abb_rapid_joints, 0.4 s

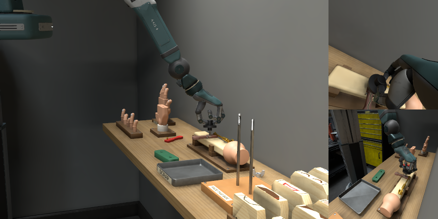R joints 1 83 68 -8 0, 720 3 104, 0 0 -100, 100 -2 0, 6, tips 17 31 107, 18 61 109, 6 43 67. Torso joints 935. Camera 500 -1537 458, 3 98 -19, 100 -4 0
MoveAbsJ [1.1,82.9,68.1,-8.3,-0.1], vmax, fine, tool0;
g_MoveTo 5.6;
Set_thumb [17.4,31.4,107.2];
Set_index [18.1,60.7,108.7];
Set_middle [6.3,43.3,67.4];
Set_torso [935.5];

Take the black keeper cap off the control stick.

MoveAbsJ [1.0,80.9,70.1,-8.1,0.0], vmax, fine, tool0;
g_MoveTo 0.0;
Set_thumb [20.2,53.3,93.4];
Set_index [22.8,38.8,92.7];
Set_middle [6.3,43.3,64.0];
